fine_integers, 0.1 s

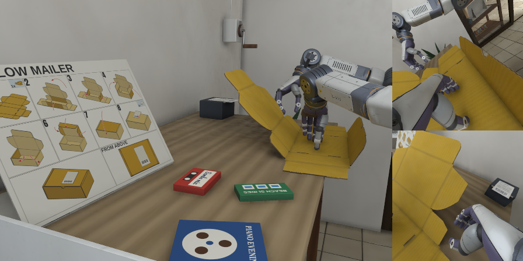R 688 -227 846, -24 37 -90, 94 30 -13, 31, tips 15 24 124, 21 70 125, 4 70 125, -12 70 122, -28 72 109. L 560 16 797, 1 -1 -100, -5 100 -1, 68, tips 15 -5 124, 21 -88 126, 4 -88 125, -12 -90 121, -27 -90 109. Base. Camera 484 1091 1079, 40 -89 -24, -91 -41 0
68848,-22709,84575,-16271,-21558,-2098,3144,1503,2364,12424,2067,7032,12539,365,6985,12519,-1248,7047,12195,-2785,7236,10925,56029,1630,79685,-853,31317,-141,6837,1457,-488,12395,2068,-8824,12564,389,-8827,12499,-1244,-8998,12138,-2720,-8964,10903,0,0,0

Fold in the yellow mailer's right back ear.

68320,-19866,82646,-16375,-21490,-2058,3131,1513,2354,12422,2065,7046,12542,366,6999,12524,-1247,7051,12193,-2781,7251,10926,55977,1880,78469,-854,31394,11,6826,1458,-560,12417,2066,-8899,12574,389,-8898,12550,-1249,-9053,12155,-2761,-9128,10828,1,2,0
